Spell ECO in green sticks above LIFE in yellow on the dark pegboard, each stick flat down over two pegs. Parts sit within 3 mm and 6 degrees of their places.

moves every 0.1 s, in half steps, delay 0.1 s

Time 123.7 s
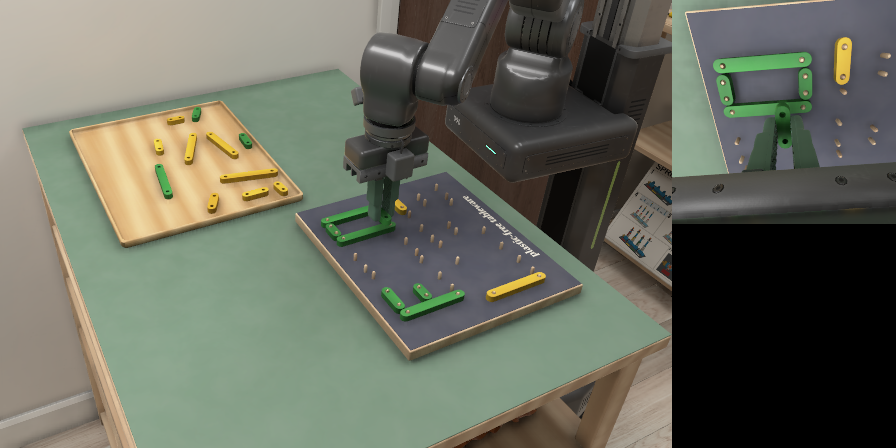C537 R522649456500600500588500548012e569530509

R574506409
R567510419
R544514447
R522516474
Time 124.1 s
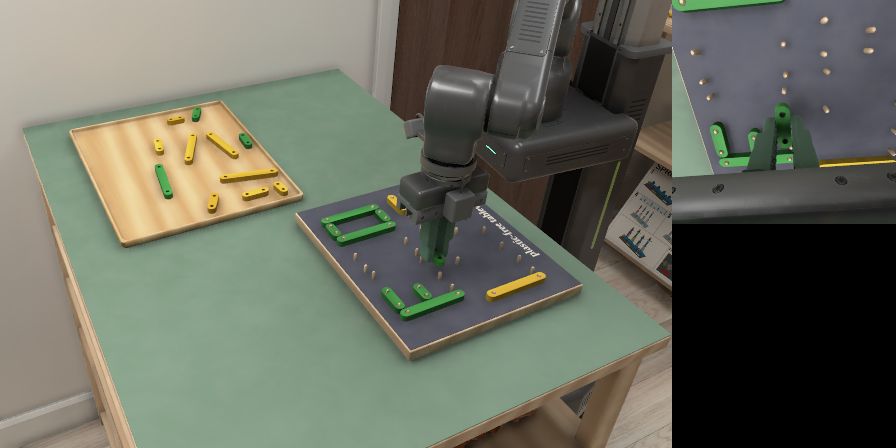C537 R539651435500600500588500547012e577535498

R507510491
hold
hold
hold
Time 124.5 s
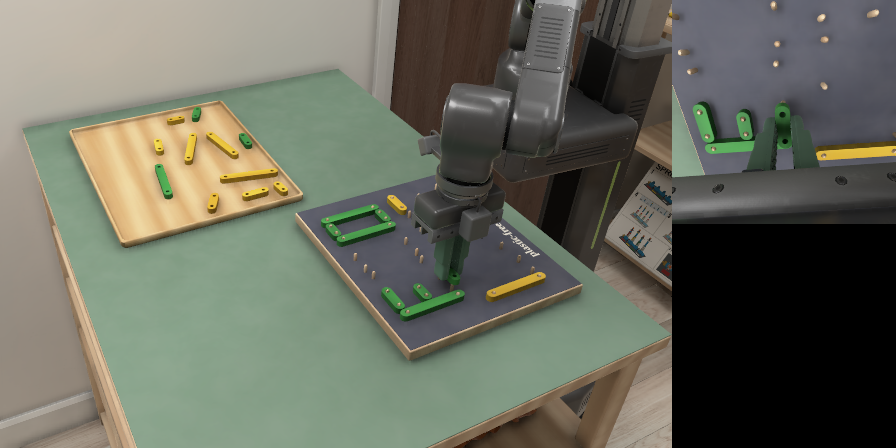C537 R542653431500600500588500547012e578538495

hold
hold
R498498506
hold
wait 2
